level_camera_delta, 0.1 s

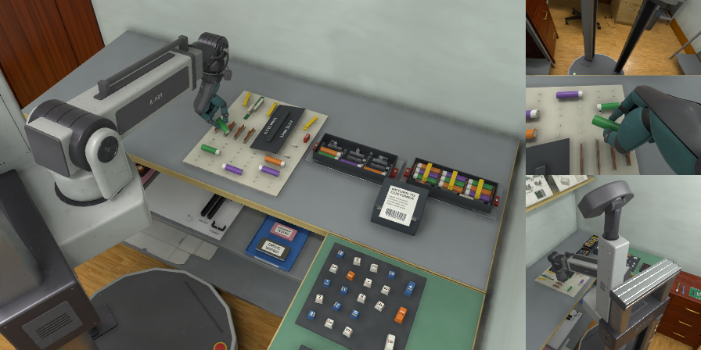R -149 934 1084, 45 89 -2, -81 40 -42, 0, tips 15 34 121, 16 62 122, 7 32 71, -8 28 66, -17 30 57. Base. Camera 1030, -2 73 68, 100 2 0

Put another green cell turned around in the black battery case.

R526487499512529496500t501510496i502488497m500501498r500500499l500500501 B500500500
